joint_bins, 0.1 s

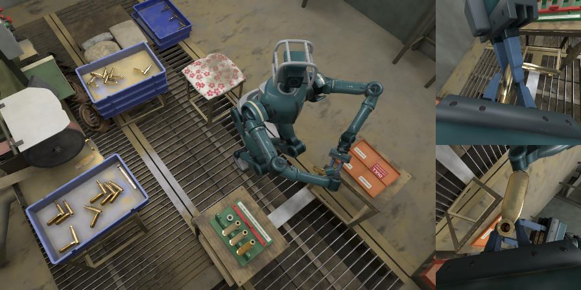R joints 88 12 -97 60 -45 74 147, 496 52 698, -37 58 -72, -83 14 54, 27. L joints 108 46 -127 116 -124 15 12, 495 72 697, 46 -64 -62, -89 -26 -39, 34. Torso joints 127. Base. Camera 720 -884 2259, -40 26 -88, 51 86 2

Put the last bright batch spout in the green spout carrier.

128 128 128 128 128 128 128 0 128 128 128 128 128 128 128 101 128 128 128 128
